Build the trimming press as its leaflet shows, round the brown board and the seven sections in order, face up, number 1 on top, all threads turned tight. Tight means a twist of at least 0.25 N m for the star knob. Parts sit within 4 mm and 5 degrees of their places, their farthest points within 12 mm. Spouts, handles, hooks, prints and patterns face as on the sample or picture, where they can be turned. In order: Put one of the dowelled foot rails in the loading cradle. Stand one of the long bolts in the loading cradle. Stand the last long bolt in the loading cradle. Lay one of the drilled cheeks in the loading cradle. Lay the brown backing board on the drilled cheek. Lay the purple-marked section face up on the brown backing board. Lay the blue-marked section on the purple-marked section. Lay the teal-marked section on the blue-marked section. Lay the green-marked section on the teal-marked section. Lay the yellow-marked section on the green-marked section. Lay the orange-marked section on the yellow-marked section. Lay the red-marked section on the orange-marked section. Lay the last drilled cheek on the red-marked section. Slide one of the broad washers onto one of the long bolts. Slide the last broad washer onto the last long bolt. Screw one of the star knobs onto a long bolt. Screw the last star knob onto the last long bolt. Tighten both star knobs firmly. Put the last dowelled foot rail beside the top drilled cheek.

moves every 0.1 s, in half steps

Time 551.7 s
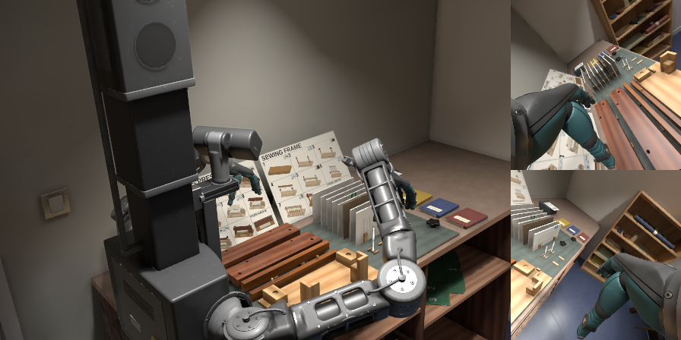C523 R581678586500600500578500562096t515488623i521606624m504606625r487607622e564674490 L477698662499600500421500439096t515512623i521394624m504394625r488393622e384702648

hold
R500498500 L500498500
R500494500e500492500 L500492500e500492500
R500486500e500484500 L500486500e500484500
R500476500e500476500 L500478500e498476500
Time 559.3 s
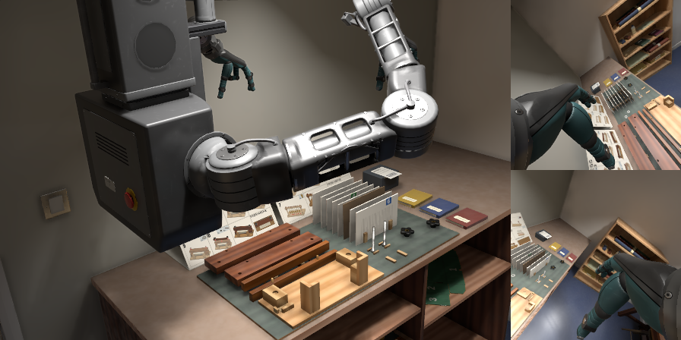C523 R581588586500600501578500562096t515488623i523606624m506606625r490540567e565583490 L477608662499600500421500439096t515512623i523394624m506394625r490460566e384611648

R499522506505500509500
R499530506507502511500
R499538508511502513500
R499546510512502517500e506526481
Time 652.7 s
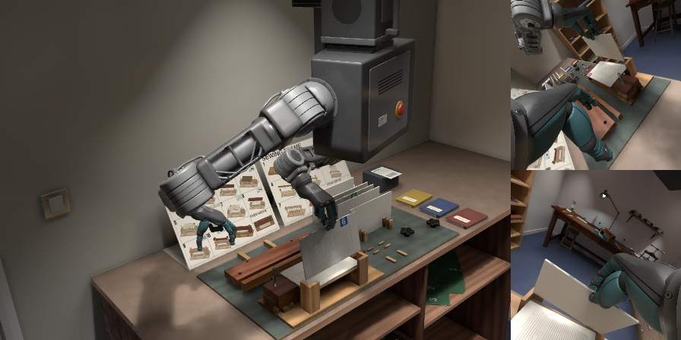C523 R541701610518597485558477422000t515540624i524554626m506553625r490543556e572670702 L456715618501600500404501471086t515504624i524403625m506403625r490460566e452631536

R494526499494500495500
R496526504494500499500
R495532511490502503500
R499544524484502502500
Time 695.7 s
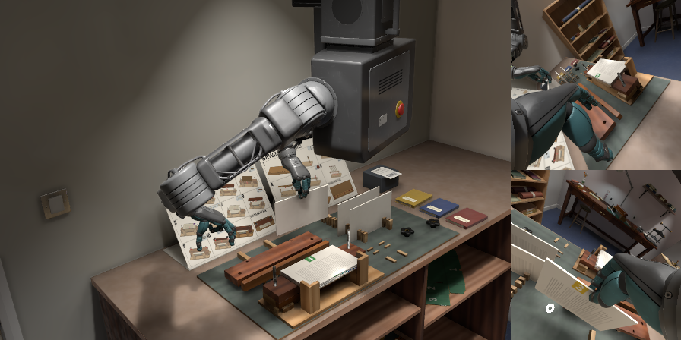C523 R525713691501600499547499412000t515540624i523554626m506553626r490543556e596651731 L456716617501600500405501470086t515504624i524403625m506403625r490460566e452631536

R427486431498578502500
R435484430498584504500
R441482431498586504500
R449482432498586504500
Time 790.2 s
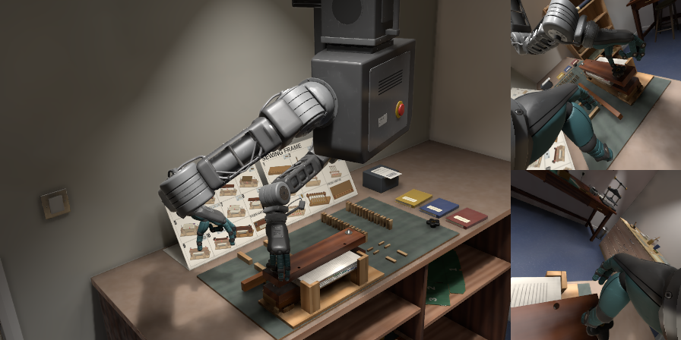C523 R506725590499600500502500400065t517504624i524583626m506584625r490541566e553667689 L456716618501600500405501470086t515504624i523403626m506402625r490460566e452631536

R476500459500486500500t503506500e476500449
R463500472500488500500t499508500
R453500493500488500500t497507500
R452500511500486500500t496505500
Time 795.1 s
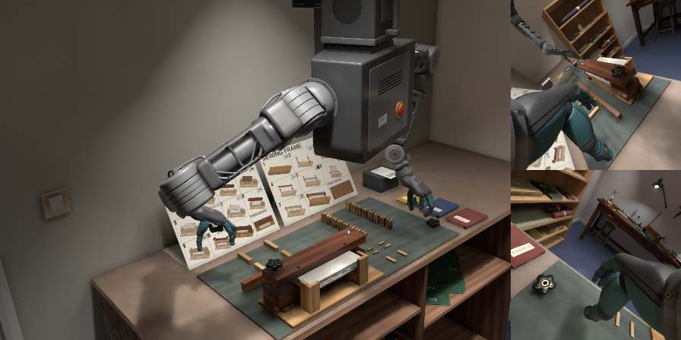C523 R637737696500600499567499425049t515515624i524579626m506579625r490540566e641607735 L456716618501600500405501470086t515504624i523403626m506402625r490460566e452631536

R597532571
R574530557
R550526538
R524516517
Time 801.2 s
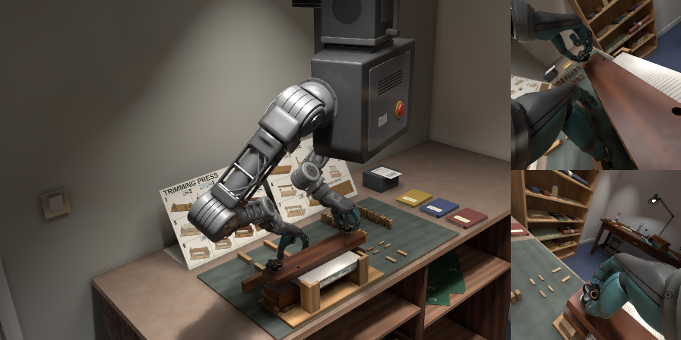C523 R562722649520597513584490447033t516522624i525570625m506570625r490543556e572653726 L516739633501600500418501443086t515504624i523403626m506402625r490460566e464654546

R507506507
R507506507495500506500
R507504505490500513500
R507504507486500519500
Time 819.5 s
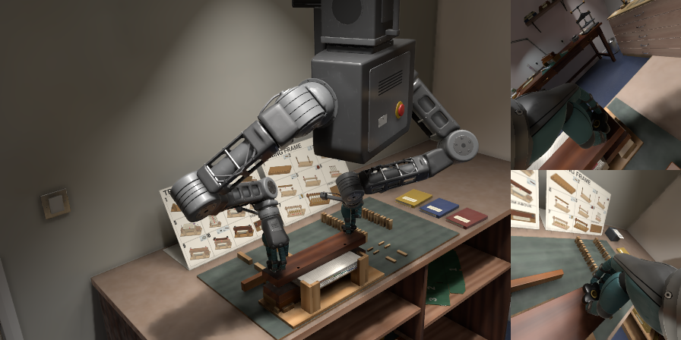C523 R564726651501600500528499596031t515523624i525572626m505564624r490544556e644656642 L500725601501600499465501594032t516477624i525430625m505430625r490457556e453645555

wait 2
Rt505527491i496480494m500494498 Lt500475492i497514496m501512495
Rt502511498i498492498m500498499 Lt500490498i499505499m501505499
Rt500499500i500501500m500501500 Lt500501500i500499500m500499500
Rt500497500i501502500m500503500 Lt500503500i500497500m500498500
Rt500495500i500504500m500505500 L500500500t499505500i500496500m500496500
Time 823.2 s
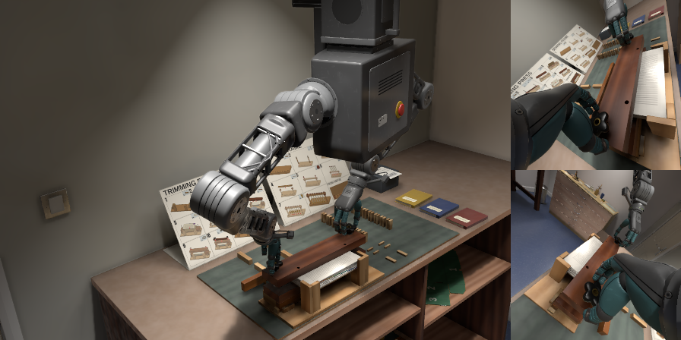C523 R563726651499600501432500426058t515510624i524584625m506584625r490541566e633637729 L500725601500600500490500401059t515490624i524416625m506416625r490460566e474625507

R500500500500434500500 L502500502502432500500
R500500500500424500500 L500500500502422502500e567538477
R498500500500414500500 L500500500500412502500
R498500500500404498500 L500500502500402500500
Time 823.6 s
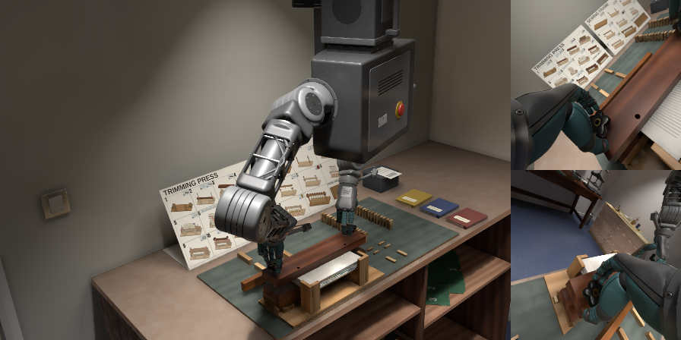C523 R563726651499600500477500403058t515510624i524584625m506584625r490541566e619637736 L500725602500600500541500409059t515490624i524416625m506416625r490460566e488633502

R500500500500402498500e391522518 L502500500500402500500
R500500496500418498500 L500500500500418500500
R501500494500442498500 L500500502500442500500
R501500494500468498500 L500502502500470500500
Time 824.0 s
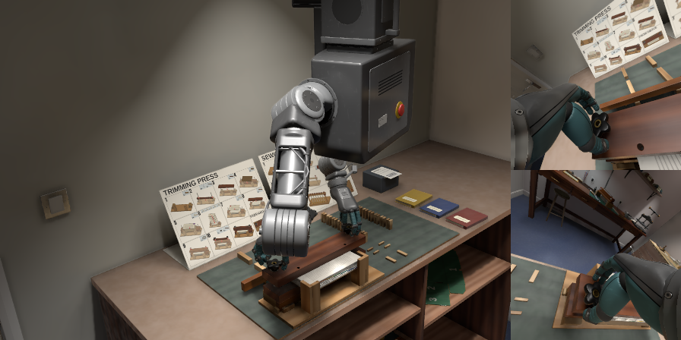C523 R564726651500600500534500406058t515510624i524584625m506584625r490541566e601642738 L499725602501600500584500446059t515490624i524416625m506416625r490460566e509645503

L500502502
R500500500500498500500 L498500502500498500500
hold
hold
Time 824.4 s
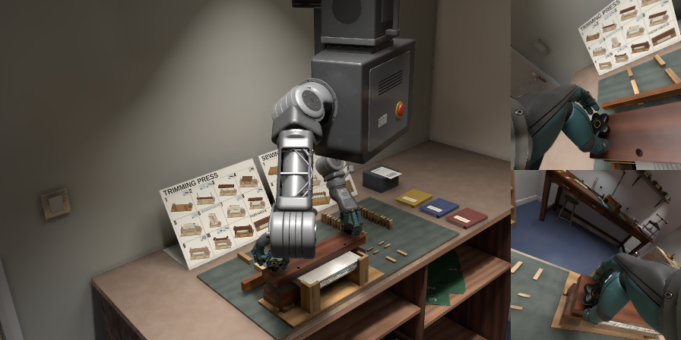C523 R564726650500600500539500408058t515510624i524584625m506584625r490541566e599642738 L499725602501600500587500451059t515490624i524416625m506416625r490460566e511646504

hold
Rt500505500i500495500m500496500 Lt500494500i500505500m500505500
hold
Rt500505500i500495500m500495500 Lt500495500i500505500m500505500
Rt500504500i500495500m500496500 Lt500496500i500505500m500505500
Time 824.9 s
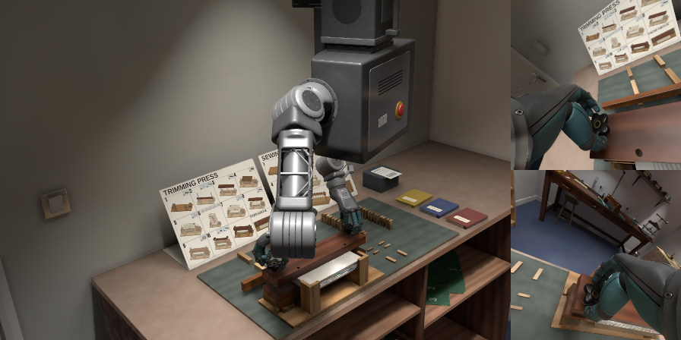C523 R564726650500600500539500408048t515515624i524578625m506579625r490541566e599642738 L499725602501600500587500451048t515485624i524422625m506422625r490460566e511646504

Rt500504500i500495500m500496500 Lt500496500i500505500m500505500
Rt500504500i500495500m500496500 Li500505500m500505500
Rt500504500i500495500m500496500 Lt500497500i500505500m500505500
Rt500499500i499500500m500496500 Lt500496500i500501500m500505500
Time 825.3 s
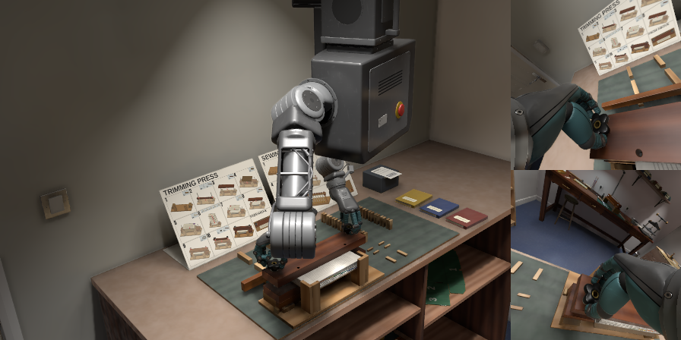C523 R564726650500600500539500408041t515518624i524574625m506575625r490541566e599642738 L499725602501600500587500451040t515482624i524426626m506427625r490460566e511646504

Rt500501500i499499500m500500501 Lt500501500m500505500
Rt501515498i499493499m500495499r500500498 Lt500493499i499505499m500503499
Rt503528493i499486497m500488496r500500497 Lt501481496i499512498m500508497r500500497
Rt504532490i498483496m500484494 Lt502476494i499514497m500510496
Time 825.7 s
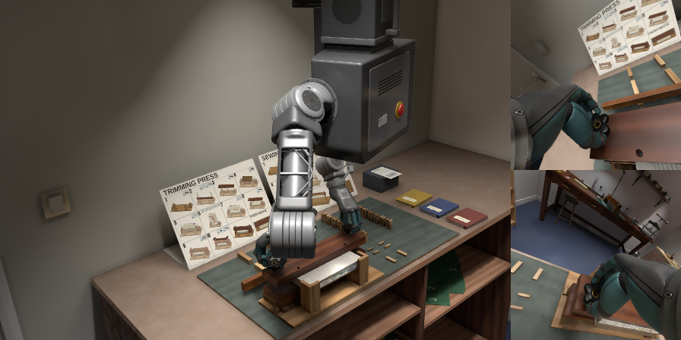C523 R563726650500600500539500408034t514523624i524572625m506572625r490541564e599642738 L499725602501600500587500451035t515479624i524428625m506430625r490460564e511646504

R500500500500506500500i498483495r500500497 L502500500500506500500r500500497
R500500500500522500500t504531490i497481495m500483495r500500497 L502502502500526500500t502477494i498514497m500511496r500500497
R498500498500544498500 L500502504500550500500
R498500498500570500500t505531489r500501497 L500502502500580500500t501475494i497514497m500513496r500500497
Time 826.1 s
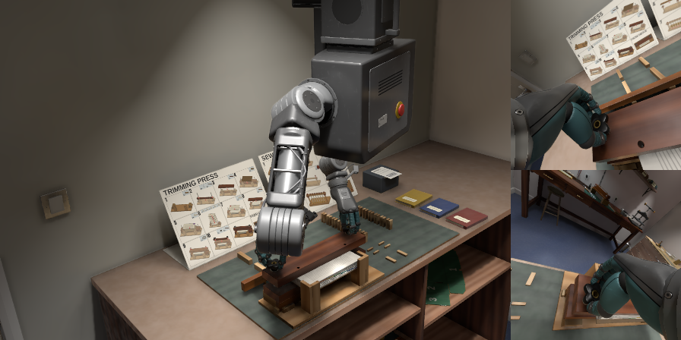C523 R563726650501600500519500402032t513523624i525571625m506571625r490541561e603641738 L499725603500600500573500432033t516478624i525430625m505431625r490460561e504643502

R496500500500588500500t506531489 L502502502500602500500t502471491i497515496m500514495r500499497
R496500500500592500500 L502502500500610498500t502468489i497516495m500515494
R498500500500588500500r500501497 L502502500500604498500t502468489i497517495r500499498
R498500500500574502500 L502502500500588498500r500499498
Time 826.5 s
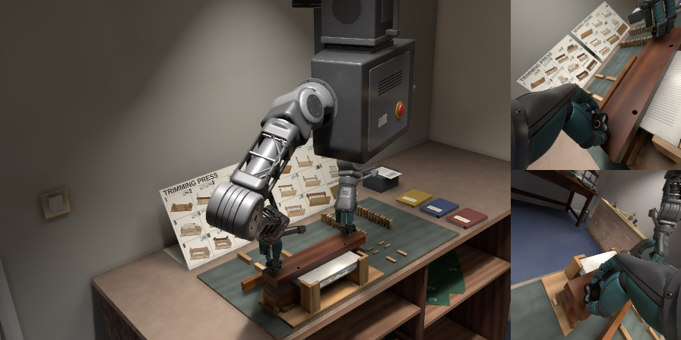C523 R563726650501600500458501409032t514523624i525571625m506570625r490542557e621638735 L500725603501600500509500400032t516477624i524430625m505431625r490459558e481630504

R500500502500560502500 L500502500500572500500
R498500502500552500500 L500502500500562500500
R498500500500552500500 L500502500500558500500t500468489r500499499
R498500500500552500500 L500502500500558498500
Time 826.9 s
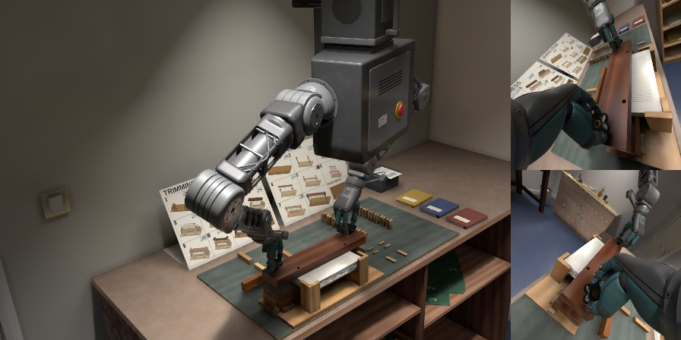C523 R563726650501600500428501431032t514523624i525571625m506570625r490543556e632638729 L500725602500600500467500406032t517477624i524430625m505431625r490458556e470625510

R500500500500550500500 L500502498500558500500
R498500500500550500500 L500502498500558500500
R498500500502550502500 L500502500500562500500
R498500500502548500500t507532489i497482495r500501500 L500502498498578500500
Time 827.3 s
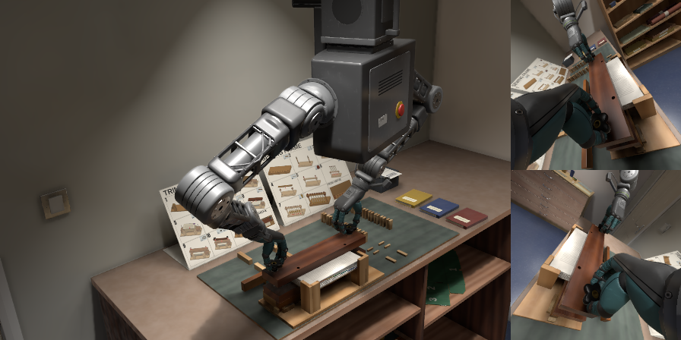C523 R563726650500600500408501460032t513523624i525571625m506570625r490543556e640639722 L501725602500600500431500427032t517477624i524430625m505431625r490457556e464625515

R498500500500544500500 L500502498498592500500
R498500500500530500500 L500500498500588498500t498469489
L500500498500572498500
L500500498498544500500
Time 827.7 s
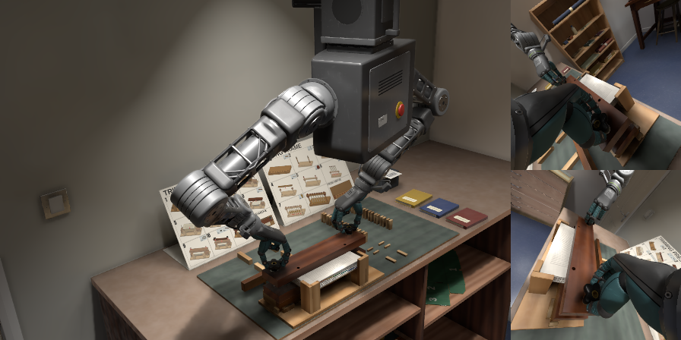C523 R562726651501600500403501476032t514523624i525570625m506570625r490543556e644641716 L501725602501600500403501474032t516477624i524430625m504431625r490457556e460631523

L500500500498520500500
hold
hold
R500500500500528500500e510508479 L500500500500528500500
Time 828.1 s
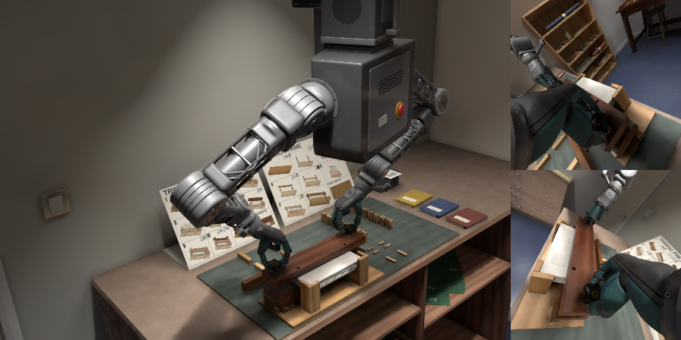C523 R562726651501600501403501477032t514523624i525570625m506570625r490543556e644641716 L501725601501600500402501479032t516477624i524430625m504431625r490457556e459632525

R500500500500554500500 L500502500500554500500
R500500500500570500500t508532489i496482495 L500502498500568500500
R500500500500566500500 L500500498500566500500
R500500500500544500500 L500500498500546500500t494467489i498520495m502518494
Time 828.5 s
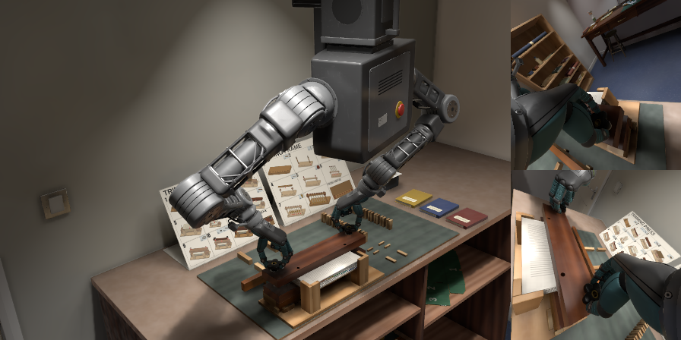C523 R562726651501600500401501516032t515523624i524571625m506570625r490543556e650645705 L501725602501600500402501518029t522475624i524432625m503431625r490457556e457637533

L500500496t497468489i498517495
Lt494469489i497518495
R500500498500502500500 Lt492468488i497519494m502518493
hold
hold
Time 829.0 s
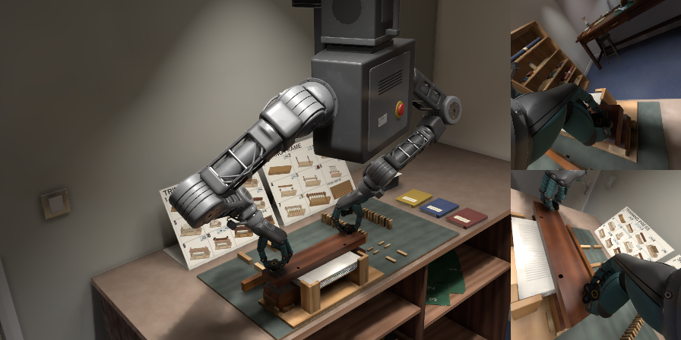C523 R562726651501600500403501524032t515523624i524571625m506570625r490543556e650646702 L501725602501600501403501525027t526474624i525432625m503433625r490457556e457638535

hold
Lt490467488m503518493
R498500496
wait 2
R498500496500528500500 L501502492498510502500e493500511
R500500496500554500500 L501502492498518502500t488467487i496519494m502519492
R500500496500570502500e514528415 L499502492498524500500
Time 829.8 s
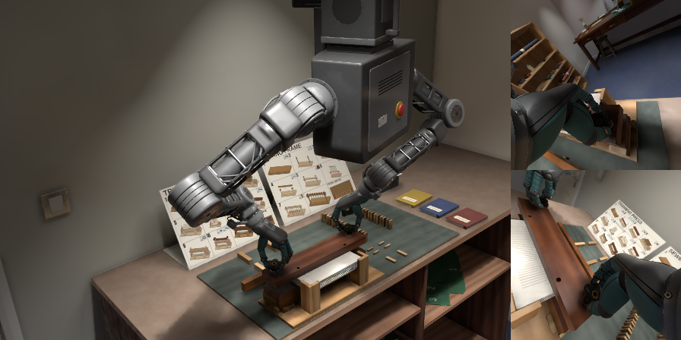C523 R562726651501600500408501540032t511523624i524571625m506570625r490543556e652648696 L501725602501600501404501529027t527474624i525432625m503433625r490457556e456638537

R500500500502568500500t511535488i496478494m500482494 L499502492498524500500
R502500502502546500500t515534488
Rt519534488i495475492m499488496 L499502490498510502500t483467488i498520494
R502500500500506498500t522534488i495476493
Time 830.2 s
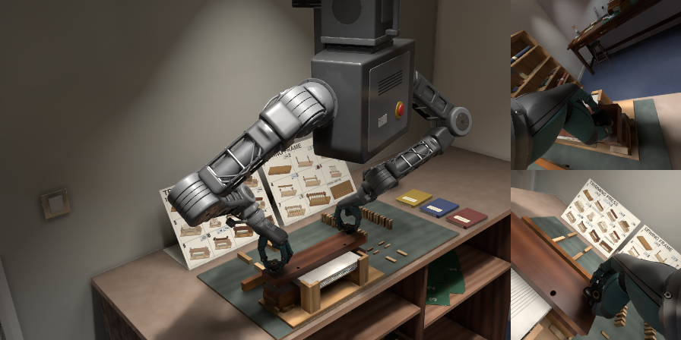C523 R562726651500600500424499566029t504525623i526571626m507566624r490543556e653651685 L501725602502600501407501537025t529473623i524432626m502434625r490457556e455639538

Rt523535487i494475492
Lt481467487i496521494m504519492
Rt517527492i495480494m499491496 Lt488473491i497516496m503516494
Rt507509499i498493499m500497499 Lt494491499i499506499m502505499
Rt500499500i501501500m500501500 Lt500501500i501499500m500499500
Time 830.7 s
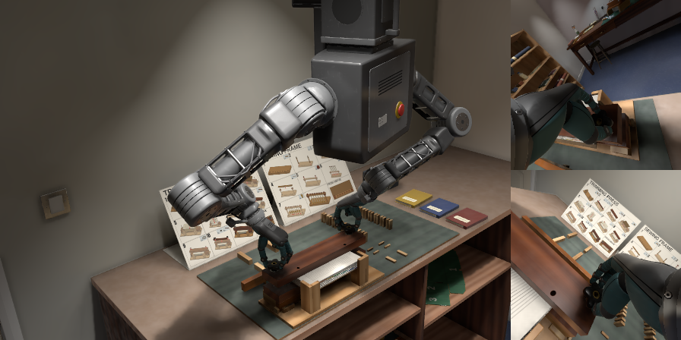C523 R562726651500600500425500566030t503524623i527572626m507567624r490543556e653651685 L501725602502600501407501538027t530475624i525431626m501434626r490457556e455639538

Rt500497500i500503500m500503500 Lt500503500i501497500m500497500
Rt501496500i500505500m500505500 Lt499505499i501495499m500495499
Rt506484500i499514499m500516500r500498504 Lt492517500i500484499m500481500r500502504
Rt508487501i497512499m499518500r500497506 Lt489515501i499483499m503478500r500503506
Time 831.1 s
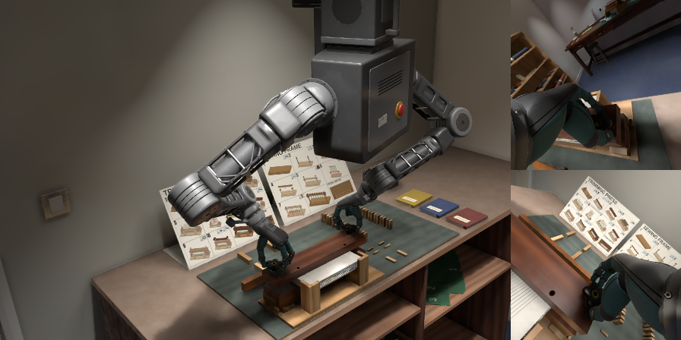C523 R563726651501600500426500567044t505518623i527579626m507575625r490543557e653651685 L501725602501600500408501539041t528481624i526424626m500426625r490458557e455639539

Rt508492501i497505499m499510500r500497507 Lt489509501i498491500m507483499r500502507
Rt505499501i498499500m500501500r500499505 Lt493502500i499500500m505498500r500500506
Rr500500504 Lt496500500m503504500r500500504
Rt502501500i500499500 Li500502500
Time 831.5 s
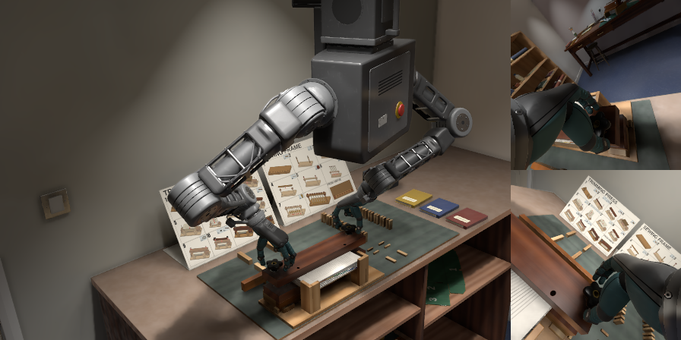C523 R563726651501600500426500567059t514510624i524584625m507584625r490540565e653652685 L501725601501600500408501540060t516490625i524416625m506415625r490460565e455639539

Ri500499500 Lr500500501
Rt501500500 Lt499499500m500501500
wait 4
R500500502
hold
hold
hold
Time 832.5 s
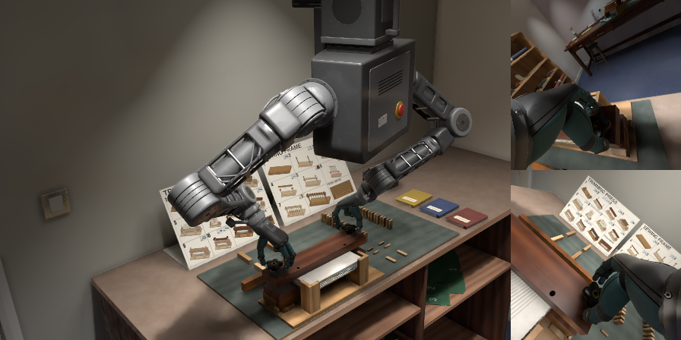C523 R562726651501600500426500567058t515510624i524583625m507583625r490540566e653651685 L501725601501600500408501540058t515490625i524416625m507416625r490460566e455639539

R500476500 L500478500t500495500i500506500m500506500
R500454502500496500500 L500458502500502500500t500489500i500512500m500512500
R502460504500470500500 L503454512500506500500t500489500i500512500m500512500
R503484510500442500500 L507466529500514500500t500501500i500508500m500508500
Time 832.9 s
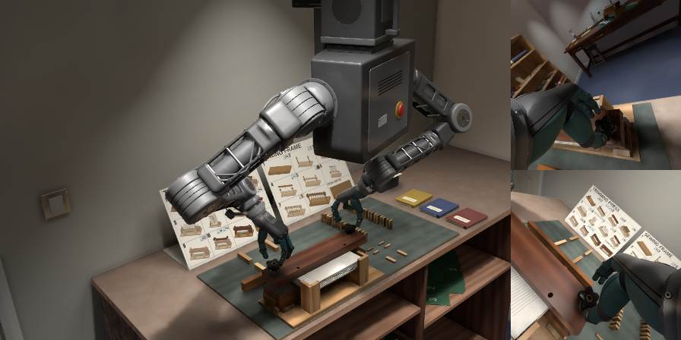C523 R562720651501600500421501561058t515510624i524583625m507583625r490540566e654649688 L501719601501600500409501541039t515481625i524427626m506427625r490460566e454637538

R504500519500424500500 L515480564500522500500t500492498i499504499m500504499r500500499
R503506523500420500500 L524494593500530500500t500496500i500504500m500504500r500500501
R505506527500420500500 L529510616500534500500i500503500r500500501
R505508529498420500500 L531526620500536500500t500497501
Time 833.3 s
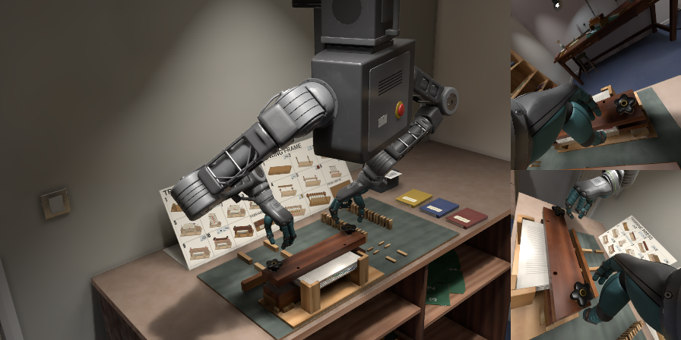C523 R563720656501600501400501504058t515510624i524583625m507583625r490540566e650639710 L506718621501600500421501561029t515477625i524433625m506433625r490460566e453645558

R504508533498418500500 L529546614500534500500t500495499i500502499m500502499
R504506535498420500500 L527562602500530500500t501483495i499509498m499508497r500500497
R504504533498426500500 L520570575500524500500t500499500i500500501m500500501r500500499
R503504530498434500500 L514570552500520500500i500497501
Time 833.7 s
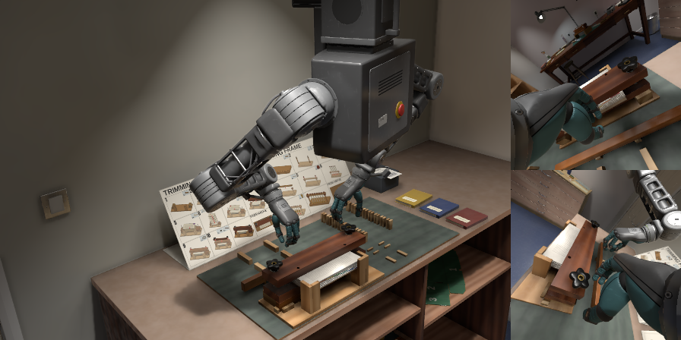C523 R564722662501600501412501452058t515510624i524583625m507583625r490540566e642628727 L510731640501600499434501575017t516468623i524436625m506436625r490460565e461654584

R503504530498440500500 L509564531500514500500t499507502m500496502r500500501
R502500532500446500500 L506550519502508500500r500500501
R502498534500450500500 L501538508502504500500e514504518
R504498535498450500500 L498528502
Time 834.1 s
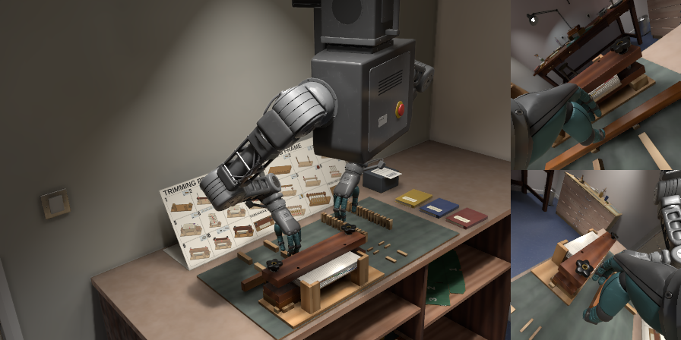C523 R565722669501600501436501423058t515510624i524583625m507583625r490540566e636622734 L511741643501600499439501579024t515473624i524433625m506433626r490460566e467657592

R505496543498450500500 L498516502500502502500
R507490547500448500500 L500508500
R509482561500456500500
R512466588498474500500
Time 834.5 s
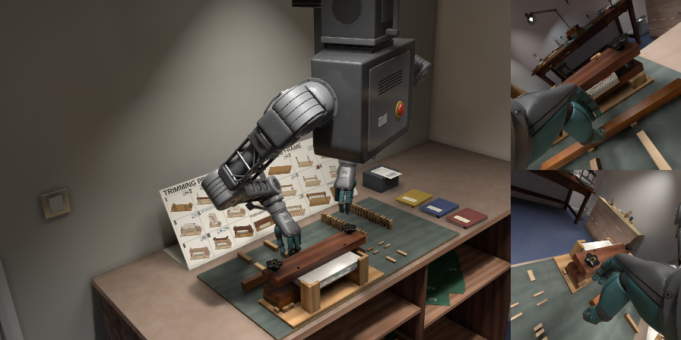C523 R566719680500600501464501407058t515510624i524583625m507583625r490540566e633616738 L511742643500600499439501579024t515473624i524433625m506433626r490460566e468657593

R514458606
R514462602
R511482582
R507510559
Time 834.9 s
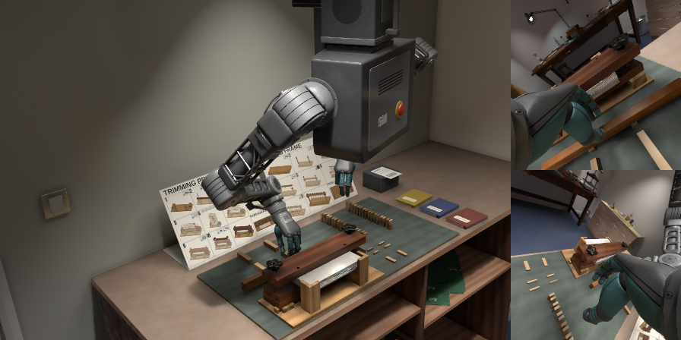C523 R569713699500600500466500406058t515510624i524583625m507583625r490540566e638604737 L511742644500600499439501579024t515473624i524433625m506433626r490460566e468657593

R504534537
R502548518
R501544506 L500500500
R500528502
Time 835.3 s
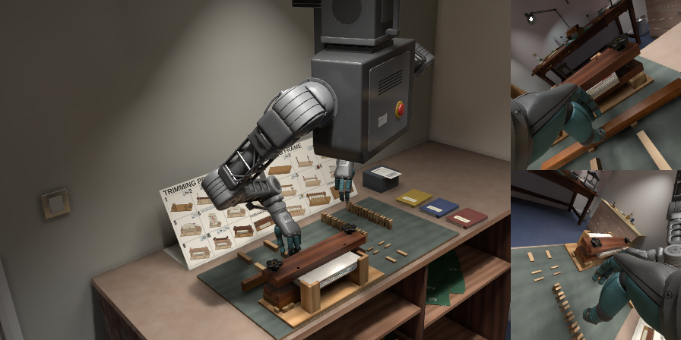C523 R569722703500600499466500406058t515510624i524583625m507583625r490540566e636609738 L511742644500600499439501579024t515473624i524433625m506433626r490460566e468657593

hold
R500502500
hold
hold
L500516500500500498500
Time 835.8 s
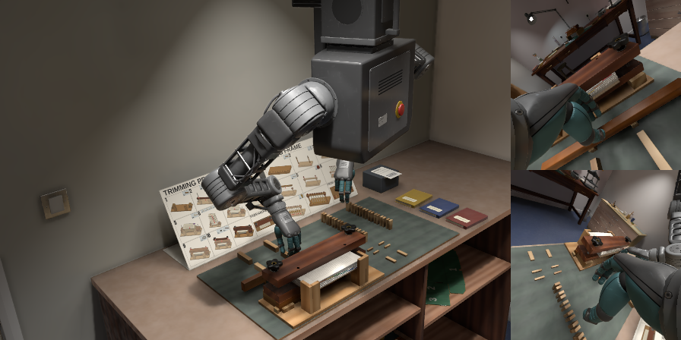C523 R569722703500600500466500406058t515510624i524583625m507583625r490540566e635610738 L511742644500600499439501579024t515473624i524433625m506433626r490460566e468657593

L500532498
L502538498
L502532500502500500500
L500528502
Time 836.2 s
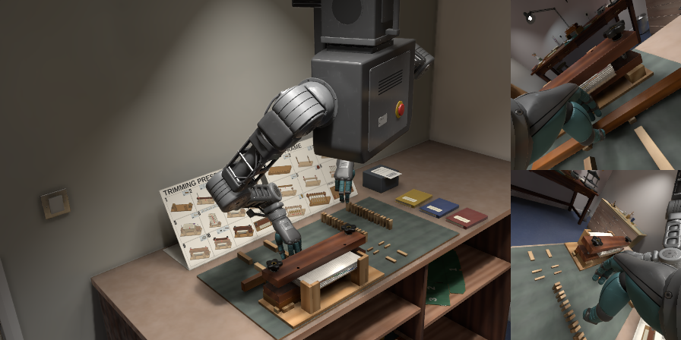C523 R569722703500600500466500406058t515510624i524583625m507583625r490540566e635610738 L511749644501600500439501579024t515473624i524433625m506433626r490460566e470659594

L500524500
L500516500
hold
L500500500
hold
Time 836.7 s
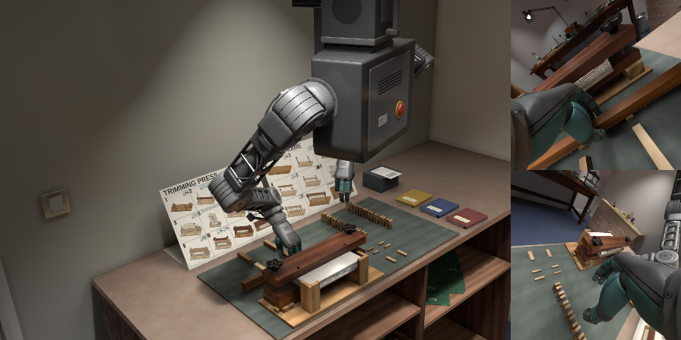C523 R569722703500600500466500406058t515510624i524583625m507583625r490540566e635610738 L511752644501600500439501579024t515473624i524433625m506433626r490460566e472660594

Lt501492500i497507500m498507499
Lt502484499i498509500m498513498
Li498510499m499513497
Lt502478496i499512497m500513496
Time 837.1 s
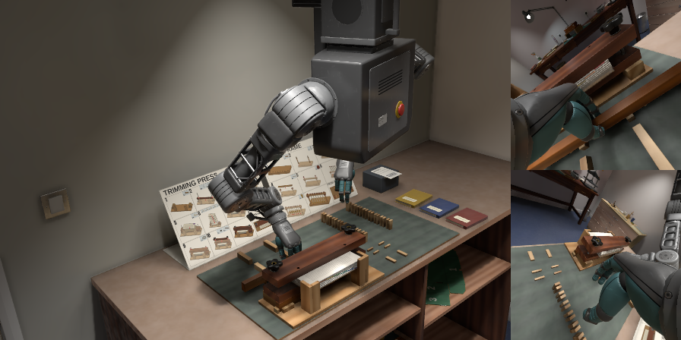C523 R569722703500600500466500406058t515510624i524583625m507583625r490540566e635610738 L511752644501600500439501579014t516468626i522439626m504439626r490460566e472660594

Lt502473493i499514496m501515493
Lt503468489
Lt503464486
Lt502463485
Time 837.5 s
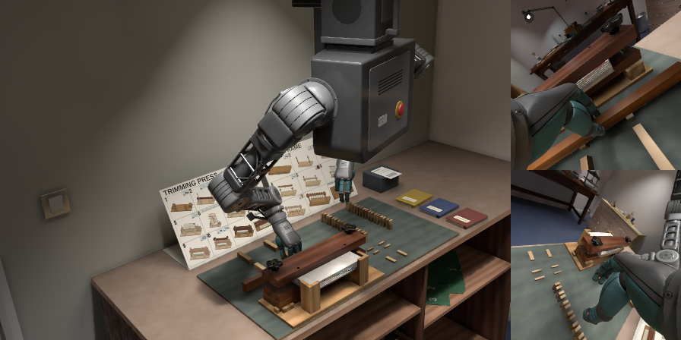C523 R569722703500600500466500406058t515510624i524583625m507583625r490540566e635610738 L511752644501600500439501579012t516467627i522439626m504440626r490460566e472660594

Lt501463484
hold
hold
L500480498
